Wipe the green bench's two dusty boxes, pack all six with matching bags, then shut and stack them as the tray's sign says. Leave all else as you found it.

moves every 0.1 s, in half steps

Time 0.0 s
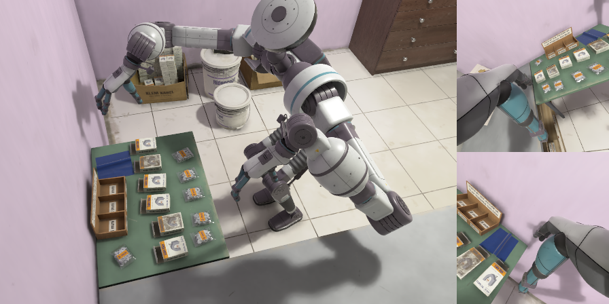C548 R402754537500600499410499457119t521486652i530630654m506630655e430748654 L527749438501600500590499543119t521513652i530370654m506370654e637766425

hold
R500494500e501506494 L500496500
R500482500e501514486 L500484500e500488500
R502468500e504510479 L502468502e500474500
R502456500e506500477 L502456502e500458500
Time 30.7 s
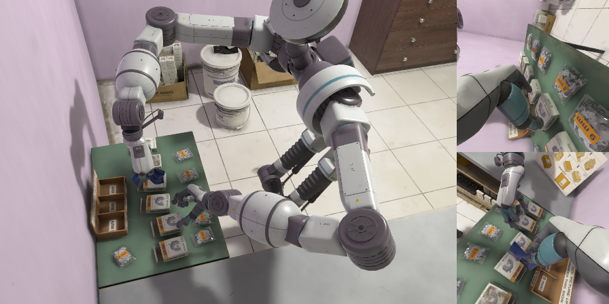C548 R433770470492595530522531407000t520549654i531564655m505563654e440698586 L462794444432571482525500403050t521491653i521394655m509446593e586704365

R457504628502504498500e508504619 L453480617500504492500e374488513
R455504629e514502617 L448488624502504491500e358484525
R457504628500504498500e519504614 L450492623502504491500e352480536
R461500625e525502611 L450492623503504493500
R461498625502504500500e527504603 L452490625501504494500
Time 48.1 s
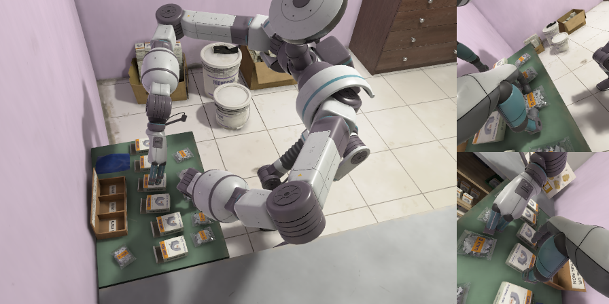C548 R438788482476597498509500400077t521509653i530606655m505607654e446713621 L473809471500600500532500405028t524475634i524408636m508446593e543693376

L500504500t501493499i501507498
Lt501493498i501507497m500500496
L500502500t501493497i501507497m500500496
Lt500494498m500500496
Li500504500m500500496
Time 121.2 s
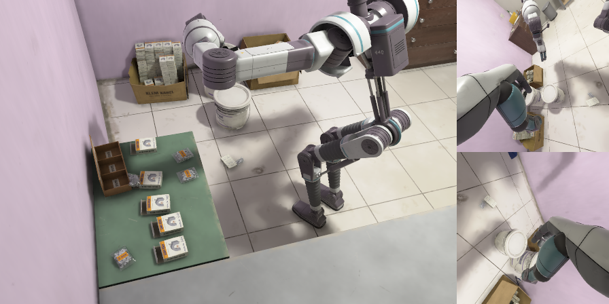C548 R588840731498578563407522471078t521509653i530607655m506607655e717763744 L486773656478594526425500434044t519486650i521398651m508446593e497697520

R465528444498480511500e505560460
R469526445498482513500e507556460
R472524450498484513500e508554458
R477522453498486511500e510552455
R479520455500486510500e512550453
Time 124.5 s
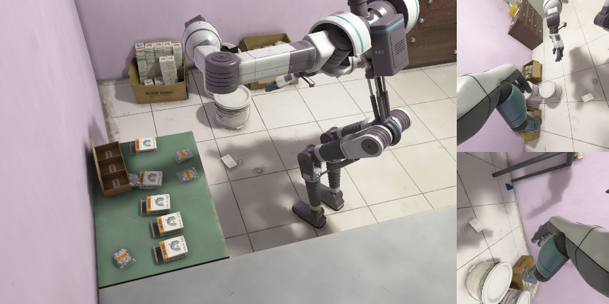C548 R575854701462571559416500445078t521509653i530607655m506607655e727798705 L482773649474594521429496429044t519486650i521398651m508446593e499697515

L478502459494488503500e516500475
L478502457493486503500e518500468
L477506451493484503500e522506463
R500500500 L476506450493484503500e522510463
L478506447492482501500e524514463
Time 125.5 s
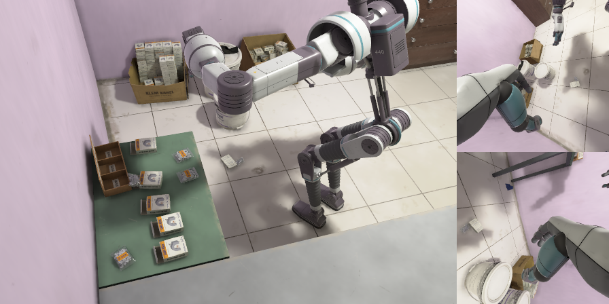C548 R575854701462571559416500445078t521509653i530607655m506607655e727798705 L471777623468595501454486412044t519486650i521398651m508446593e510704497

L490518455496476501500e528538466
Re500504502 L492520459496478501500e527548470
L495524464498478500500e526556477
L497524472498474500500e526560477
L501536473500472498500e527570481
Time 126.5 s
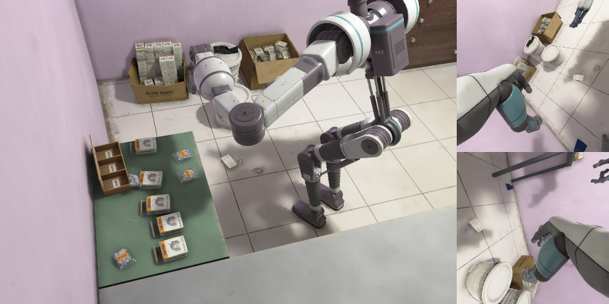C548 R575854701462571559416500445078t521509653i530607655m506607655e727799705 L470790612472595488491485401044t519486650i521398651m508446593e522732489

L517534523506480497500e513576516
L518536533507482495500e512580522
L522538541507484495500e511582528
L527544546507486493500e513588536
L533548555506488491500e512588543
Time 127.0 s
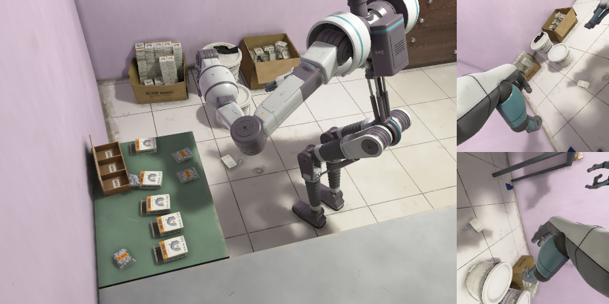C548 R575855701462571559416500446078t521509653i530607655m506607655e727799705 L476799620478597489506490401044t519486650i521398651m508446593e524752495

L538550562508490488500e513588548
L541548568508492488500e512584553
L545546569506496489500e512578555
L545540569506498491500e513572557
L548536570506498491500e513566557
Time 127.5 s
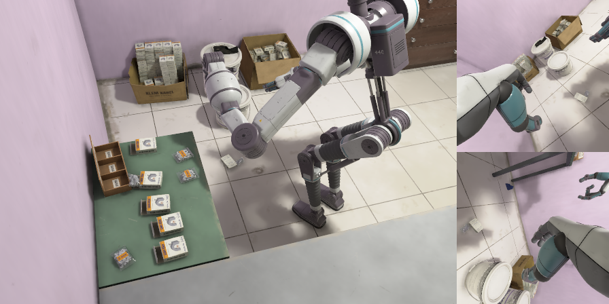C548 R575854701462571559416500446078t521509653i530607655m506607655e727799705 L487811637489599493511495401044t519486650i521398651m508446593e527773509

L547530568506498491500e510560555
L545524569504500491500e508552555
L543520565505502493500
L542516561505502493500
L541514557503502495500
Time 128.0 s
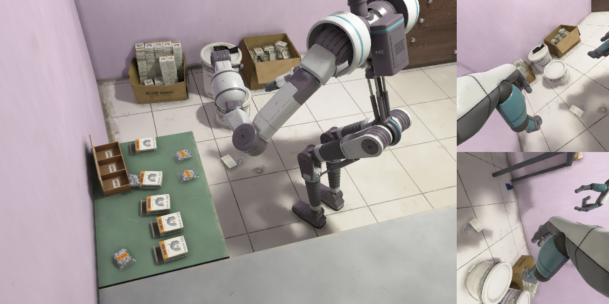C548 R575855701462571559416500446078t521509653i530607655m506607655e727799705 L498817654496600497511498401044t519486650i521398651m508446593e529785523

L538508552503502495500
L533506547504502497500
L528504540504502497500
L524504532504502497500
L517502523502502498500
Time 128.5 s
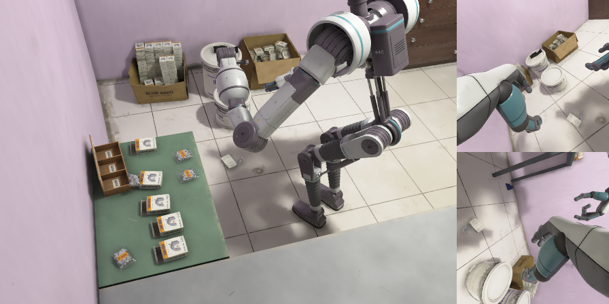C548 R575855701462571559416500446078t521509653i530607655m506607655e727799705 L507819665499600500510500400044t519486650i521398651m508446593e530792533

L511500516
L506500511
hold
hold
hold
R500502500 L502502500
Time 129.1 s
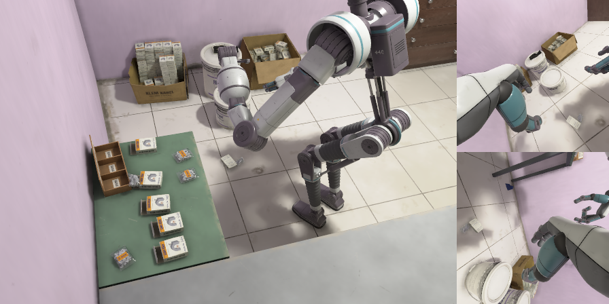C548 R575855701462571559416500445078t521509653i530607655m506607655e727799705 L508819668500600500509500400044t519486650i521398651m508446593e530793535

R502508500e503510495 L502508500e497504496
R502516498e505520493 L502518498500500498500e495510495
R502526498e505528493 L500526498e493518495
R500532500e503534493 L500532500e493526495
R500540500e503542493 L500540500e493532495
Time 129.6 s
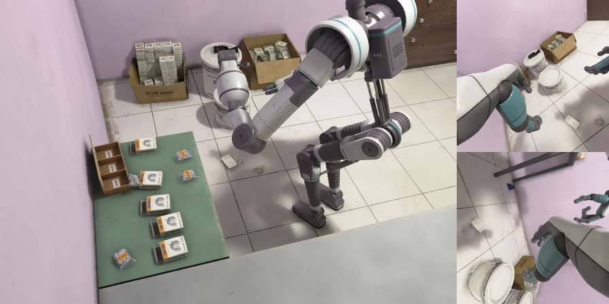C548 R575861701462571559416500445078t521509653i530607655m506607655e728804704 L509826668501600499509499400044t519486650i521398651m508446593e529796534

R500546498e503546493 L500546500e495538495
R500550498e502548491 L500550500e495538495
R500552500e502548489 L500552500e497540496
R500550500e502546491 L500550500e497540496
R500546500e501544496 L500546500e497538496
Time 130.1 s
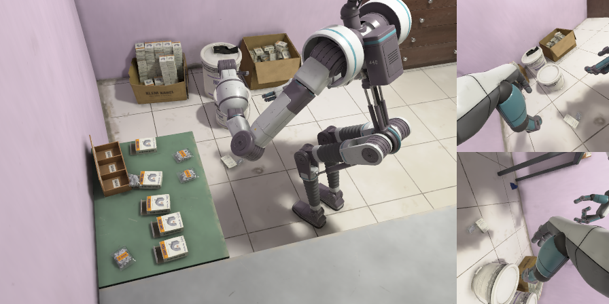C548 R575874700462571559416500445078t521509653i530607655m506607655e728815701 L509838668501600500509499400044t519486650i521398651m508446593e528806533

R500542500e501542496 L500544500e495538497
R500542502e501542496 L500544500e496538499
R500542502e501542496 L500540500e496538499
R500544500e501542496 L500542500e496538499
R500542500e499542496 L500542500e496538499
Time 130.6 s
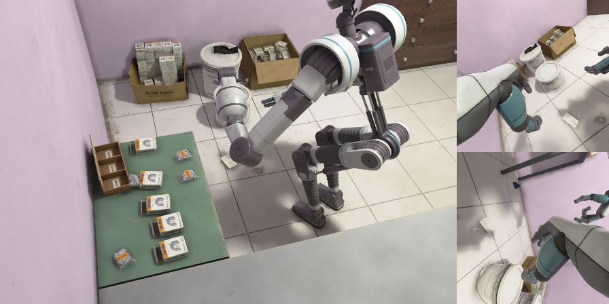C548 R575885700462571559416500446078t521509653i530607655m506607655e728826700 L509849668500600499509499400044t519486650i521398651m508446593e527815533

R500542500e500542498 L500544500e496540499
R500540500498500500500e500544498 L500542500e496540499
R500544500e500546498 L500546500e496542499
R500548500e499548496 L500548500e496542499
R498548500e499548496 L500546500e494542499
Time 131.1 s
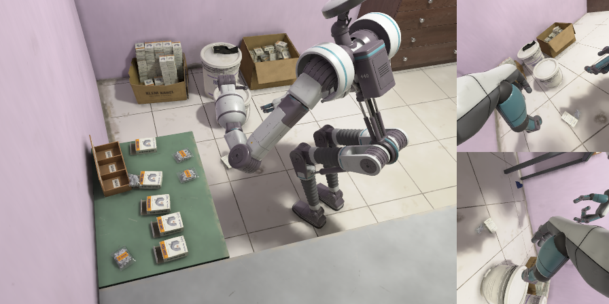C548 R575896700462571559416500445078t521509653i530607655m506607655e728838700 L509861668500600500509499400044t519486650i521398651m508446593e526826532

R500544500e500546498 L500544500e494542501
R500544500e500546498 L500546500e494542501
R500544500e500546498 L500546500e494542499
R500544500e500548498 L500542500e492542500
R500544500e500548498 L498544500e492544500
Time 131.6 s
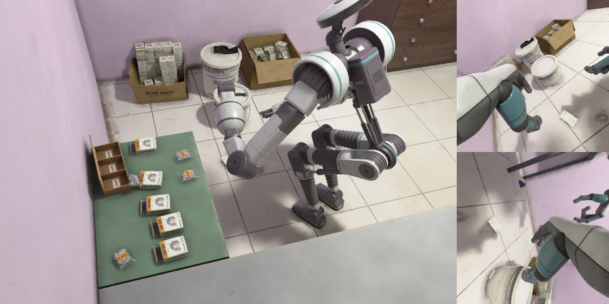C548 R575906700462571559416500446078t521509653i530607655m506607655e728849699 L509871668500600500509500400044t519486650i521398651m508446593e525837532

R500548500e500550498 L500548500e492546500
R500546500e500550498 L500548500e492546500
R500546500e500550498 L500544502e492546500
R500542500e500550498 L498542502e490544500
R498544500e500550498 L498544500e490544500
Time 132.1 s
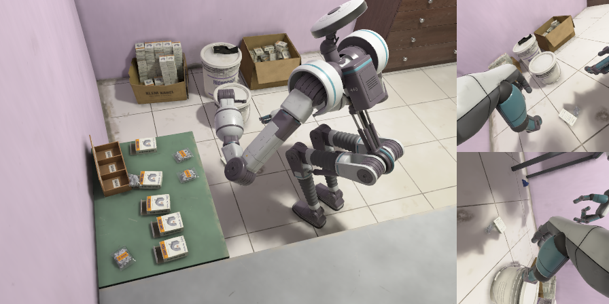C548 R575919700462571559416500445078t521509653i530607655m506607655e728862699 L509884668500600500509500400044t519486650i521398651m508446593e523848532

R498546500e500550498 L500546500e491544498
R500546500e500548498 L500544500e491542498
R500542500e500548500 L500542500e489542498
R500540500e500548500 L498542500e489542498
R498540502e500548498 L500542500e489542498
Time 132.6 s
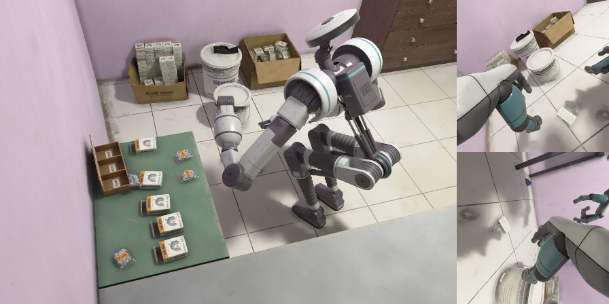C548 R575930700462571559416500446078t521509653i530607655m506607655e728874699 L508895668500600500509500400044t519486650i521398651m508446593e520859531

R498538502e502546498 L500538500e487538498
R498534500e502546500 L500532500e486536499
R500526500502500500500e502542500 L500526500e486532499
R500518500e502528500 L500518500e489520498
R500512500e502514498 L500510500e493508497
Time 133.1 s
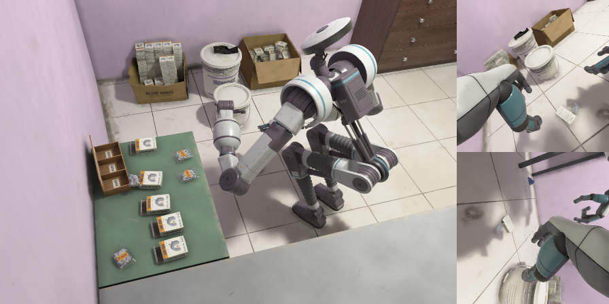C548 R575937701462571559416500445078t521509653i530607655m506607655e728885699 L508901668500600500509500400044t519486650i521398651m508446593e517867531

Re501504496 Le496498499
L500504500500500500500
R500500500 L500502500
hold
hold
R470518483t500499500i500501500m500501500
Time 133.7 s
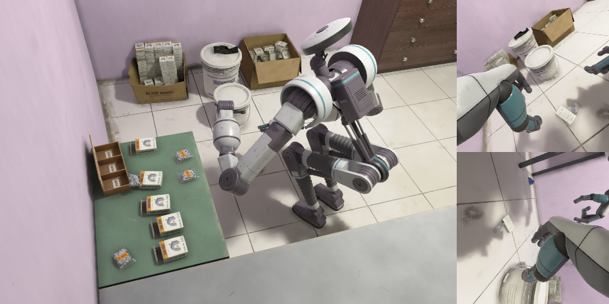C548 R575937701462571559416500446078t521509653i530607655m506607655e728885699 L508901668500600500509500400044t519486650i521398651m508446593e517867531

R441534466498500500500t500497500i500503500m500503500
R412548452496500499500
R401552447
R393556439495500497500
R392558437495500497500
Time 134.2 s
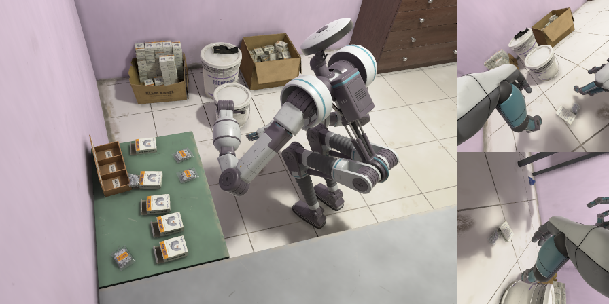C548 R554948689463573558416500446083t521506653i530610655m506610655e707900687 L508902668500600500509500400044t519486650i521398651m508446593e517867531

R391556441495500497500
R393558441496500499500
R398564446496500499500
R406570455496500499500
R427572471496500499500
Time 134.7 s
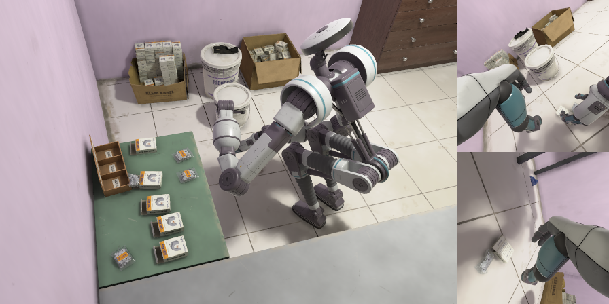C548 R528964675465575556416500446083t521506653i530610655m506610655e679909673 L508902668500600500509500400044t519486650i521398651m508446593e517867531

R451568489
R472568503
R480568512498498500500
R486566515
R491558516
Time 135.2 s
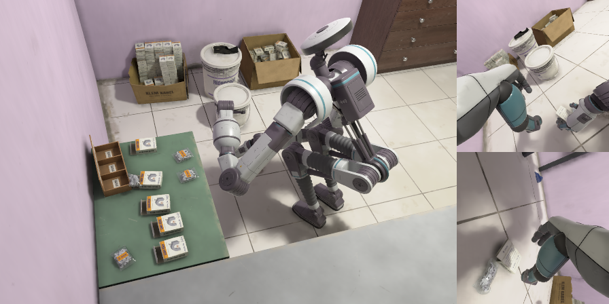C548 R519981675465576555416500446083t521506653i530610655m506610655e668910670 L508902668500600500509500400044t519486650i521398651m508446593e517867531

R496536509
R497514505
hold
hold
hold
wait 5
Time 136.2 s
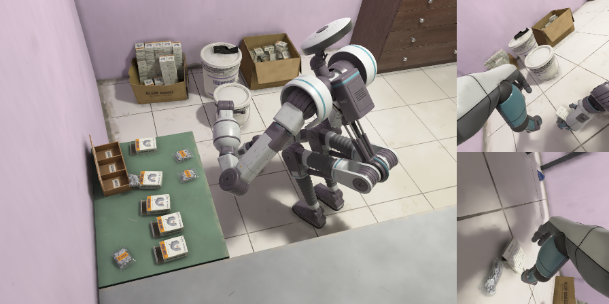C548 R518986676465576554416500446083t521506653i530610655m506610655e666910671 L508902668500600500509500400044t519486650i521398651m508446593e517867531

R489522516t500498500i500502500m500502500
R477542531
R472552536500498500500t500498500
R479550526
R485544519
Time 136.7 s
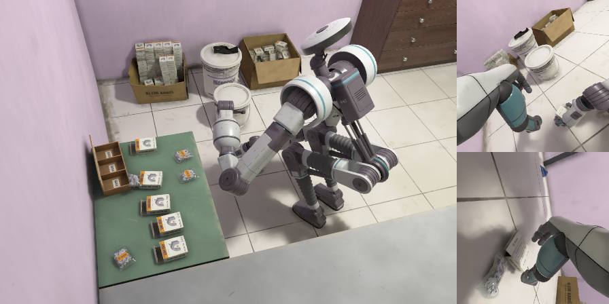C548 R513995682464576554416500445087t521504653i530612655m506612655e658909674 L508902668500600500509500400044t519486650i521398651m508446593e517867531

R492538510
R497536507
R499534504
R498520502
hold
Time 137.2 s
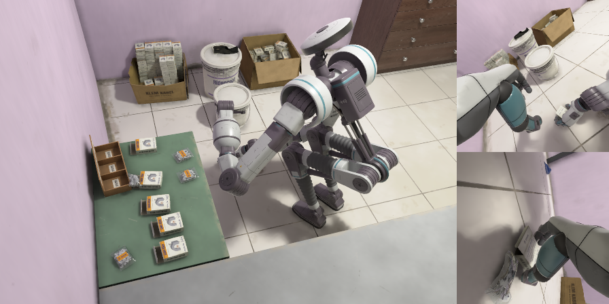C548 R512999684464576554416499445087t521504653i529611655m506612655e653908673 L508902668500600500509500400044t519486650i521398651m508446593e517867531

Ri501502500
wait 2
R500506500t500504500i501498500m500497500
R500508500t500503500i501499500m500499500e495500507
Rt500508500i501496500m500497500
R503508504t500512500i501493500m500496499
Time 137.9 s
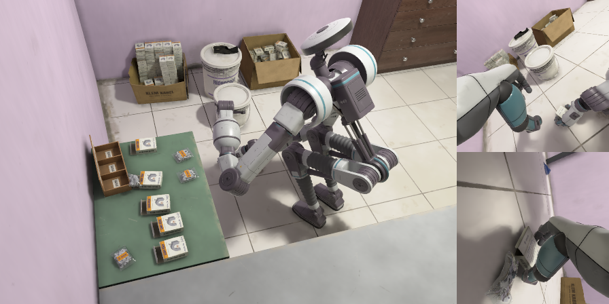C548 R512999684463576553417498445082t522508653i529610655m506610655e653909674 L508902668500600500509500400044t519486650i521398651m508446593e517867531

Rt500513500i501491500m500494499
Rt500511500i501489500m500494500
Rt500509499i501487500m500494500
Rt500508499i501487500m500493500
Rt500508499i501488500m500492500
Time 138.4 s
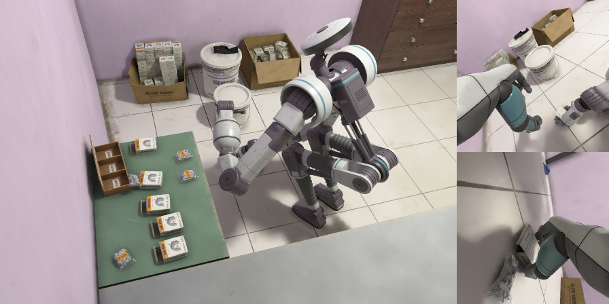C548 R511999684463576553417498445064t522520653i529605655m506604654e653908674 L508902668500600500509500400044t519486650i521398651m508446593e517867531

Rt500508499i501488499m500492499
hold
Rt500509499
Rt500511499
Ri501490500
hold
R502502502
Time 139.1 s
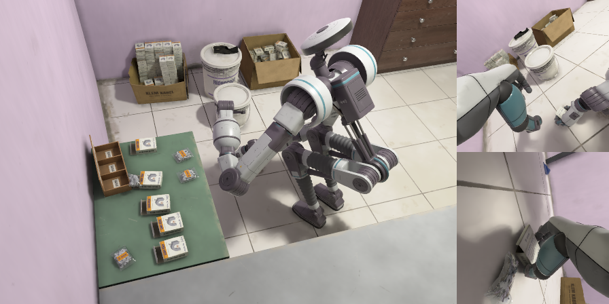C548 R511999684463576553417498445063t522520653i528603654m505603654e653908674 L508902668500600500509500400044t519486650i521398651m508446593e517867531

R500496500
R495484497
R491474494
R486462490
R486456490
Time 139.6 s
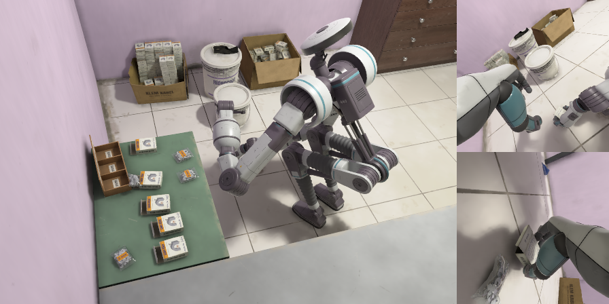C548 R510997682464576554416500445062t522519653i529601655m505602654e653908675 L508902668500600500509500400044t519486650i521398651m508446593e517867531

R484452489
R484454491
R488466492
hold
R500496498
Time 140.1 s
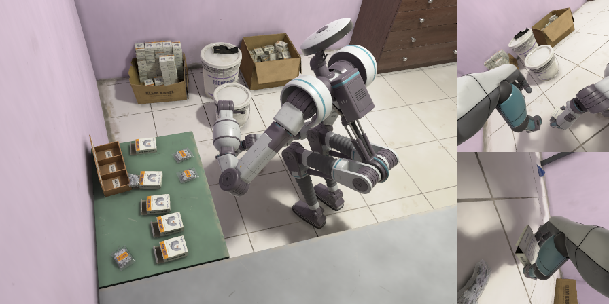C548 R507989681464576554416500445062t522519653i529601655m505602654e654908676 L508902668500600500509500400044t519486650i521398651m508446593e517867531

R500500500
hold
R500496500
R500466500
R505434503
R519412513
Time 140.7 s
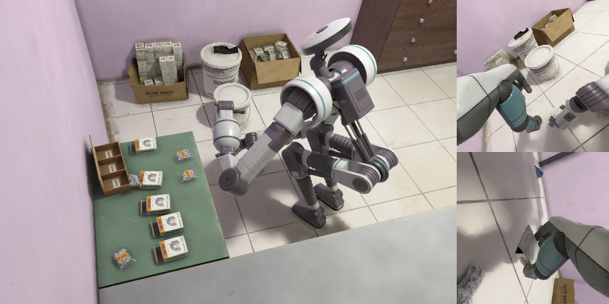C548 R507983681464576554416500445062t522519653i529601655m505602654e656908678 L508902668500600500509500400044t519486650i521398651m508446593e517867531

R535410524
R556424538
R572440549 L502506502500498500500
R582454556 L509534506500490500500
R584458557 L517568513500482500500
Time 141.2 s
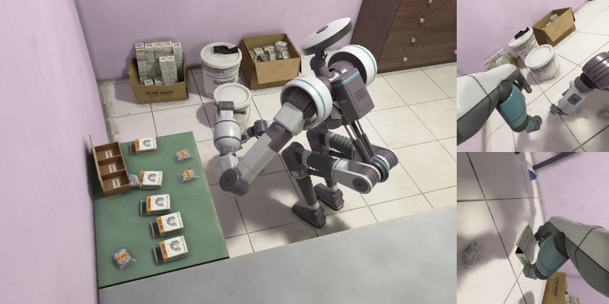C548 R522964690464576554417499445062t522519653i529601655m505602654e673906691 L509904668500600500512500401044t519486650i521398651m508446593e518869531

R584462559 L523594516500476502500
R584462559 L526604518500472502500
R584462559 L528610519500470502500
R584462559 L528610519500470502500
R584462559 L528610519500470502500
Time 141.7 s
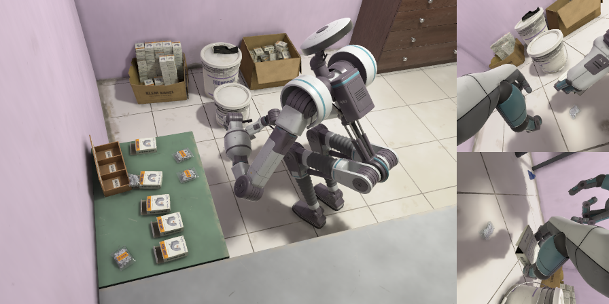C548 R543954705464576554417499445062t522519653i529601655m505602654e695898705 L515929673501600500535500406044t519486650i521398651m508446593e538885535

R584460557 L528610519500470502500
R584462557 L528610521500472502500
R582462558 L530608521498476502500
R577466553 L530600521498482502500
R565470543 L530594519500488502500
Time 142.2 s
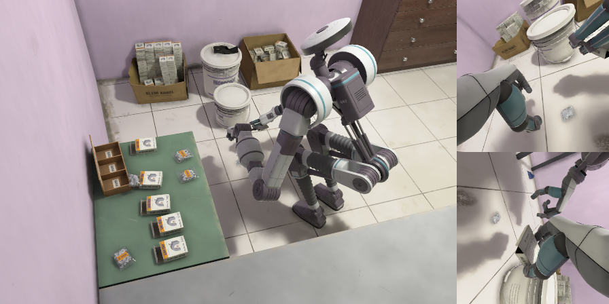C548 R564944719464576554417500445062t522519653i529601655m505602654e716883717 L522956678501600499554499416044t519486650i521398651m508446593e561899544

R538482528 L528586521500492502500
Rm501494499 L528584521500494502500
L529582523
L528582521e532514529
L526576520
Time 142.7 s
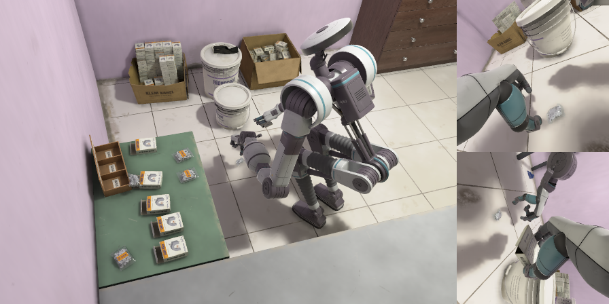C548 R569942723464576554416500445062t522519653i530601655m506602654e720879720 L529978683500600500558500418044t519486650i521398651m508446593e572904552

L524566518
L516540511
hold
L500500500
hold
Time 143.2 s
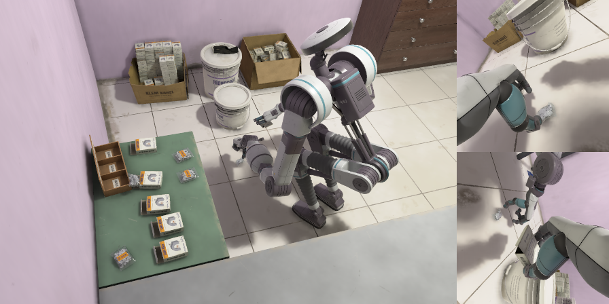C548 R569942723464576554416500445062t522519653i530601655m506602654e720879720 L533987685500600500558500418044t519486650i521398651m508446593e576906556

hold
L507536495500504500500
L514570489500506500500
L518582486500506500500
L513562492
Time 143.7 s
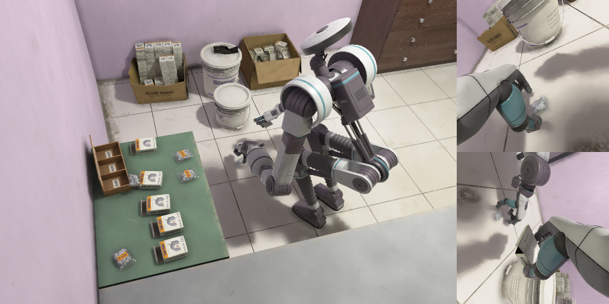C548 R569942722464576554416500445062t522519653i530601655m506602654e720879720 L535999684500600500555500416044t519486650i521398651m508446593e577906557

L505548495
L502538498
L500524500
hold
Lt502499500
Li501500500
Lt502498500
hold
